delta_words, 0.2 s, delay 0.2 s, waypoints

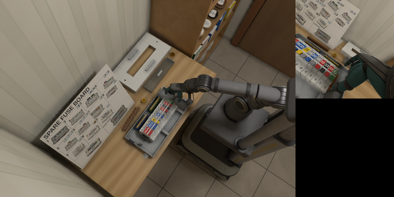R 153 1182 476, -10 97 -22, -81 4 58, 41, tips 13 3 105, 13 76 106, 6 36 63. Base. Camera 1290, 2 93 37, 100 -3 0

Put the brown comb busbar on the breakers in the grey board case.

R right 0 open 25t500489499i506509500m499533539 B500499500
